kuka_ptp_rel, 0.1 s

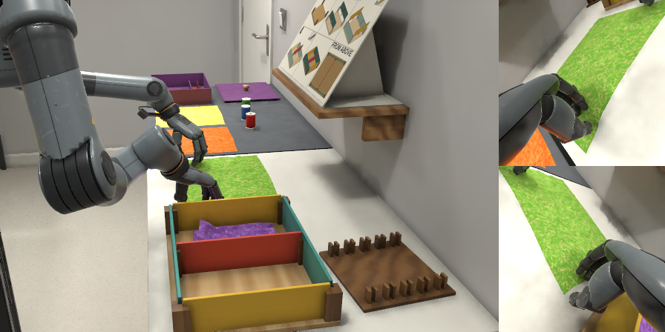R joints 2 37 -67 110 -19 -57 68, 370 -48 843, 0 0 -100, 97 25 0, 32, tips 16 21 124, 26 70 124, 6 70 124, -15 70 121. L joints -9 36 -15 102 52 -50 -33, 455 280 839, 0 -1 -100, -75 67 0, 20, tips 17 -30 123, 25 -67 124, 6 -66 124, -14 -62 121. Torso joints 817. Base. Camera 39 -1104 1416, 37 84 -38, 91 -40 0

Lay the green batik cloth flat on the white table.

R: PTP_REL {A1 1.04, A2 -1.57, A3 0.96, A4 -0.34, A5 0.67, A6 -3.36, A7 1.90}
R: GRIP(53.0)
R: SET_thumb({thumb_x 0.6, thumb_y 3.6, thumb_z 1.1})
R: SET_index({index_x 0.3, index_y -1.3, index_z 0.5})
L: PTP_REL {A1 0.71, A2 -1.82, A3 0.13, A4 0.46, A5 -4.27, A6 -0.42, A7 5.03}
L: GRIP(44.8)
L: SET_thumb({thumb_x 0.6, thumb_y 4.4, thumb_z -0.5})
L: SET_index({index_x 0.0, index_y -3.1, index_z 0.0})
L: SET_middle({middle_x 0.0, middle_y -4.7, middle_z 0.1})
